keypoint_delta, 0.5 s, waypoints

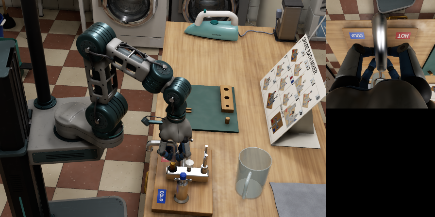R 72 1088 1096, 1 100 1, 76 -1 65, 26, tips 0 -20 156, 22 0 155, 0 24 155, -23 0 155. Base. Camera 1221, 2 63 77, 100 -3 0

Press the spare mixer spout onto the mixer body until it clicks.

R501509500508500509485501490t500514493i481500490m500479490r519500490 B500500500
